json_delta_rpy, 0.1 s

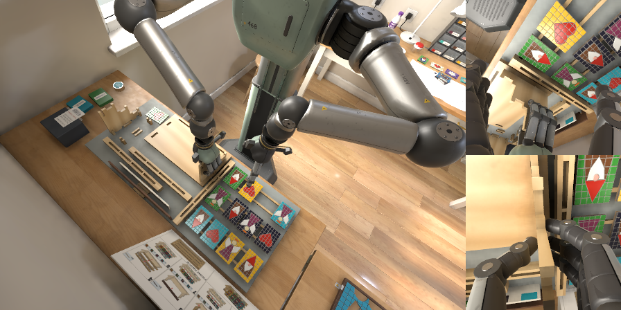R 470 45 965, 1 9 -100, 0 100 9, 7, tips 0 -15 145, 23 10 147, 0 10 146, -23 9 147. L 394 178 1042, 9 -16 -98, 83 55 -1, 126, tips 0 76 145, 23 -74 147, 0 -74 147, -23 -74 147. Base. Camera 776 296 1742, -45 -23 -86, -60 79 11

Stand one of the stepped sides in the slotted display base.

{"right": {"position": {"x": -0.1, "y": 0.3, "z": 0.0}, "thumb": {"thumb_x": 0.0, "thumb_y": -1.1, "thumb_z": -0.7}, "index": {"index_x": 0.0, "index_y": 1.6, "index_z": 0.3}, "middle": {"middle_x": 0.0, "middle_y": 1.4, "middle_z": 0.3}, "ring": {"ring_x": 0.0, "ring_y": 1.4, "ring_z": 0.3}}, "left": {"position": {"x": -0.1, "y": 0.3, "z": 0.0}}}
